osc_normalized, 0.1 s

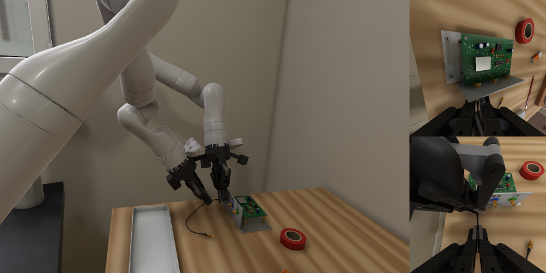R 550 -74 52, 57 -13 -81, -21 -98 0, 1. L 605 -78 52, -9 -49 -87, -16 -85 50, 7. Camera 237 -654 425, 44 85 -28, 89 -45 5

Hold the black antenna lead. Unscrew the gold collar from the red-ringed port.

[0.000, 0.000, 0.000, 0.000, 0.000, 0.000, 0.99, 0.001, 0.006, -0.005, -0.164, 0.036, 0.001, 1.00]
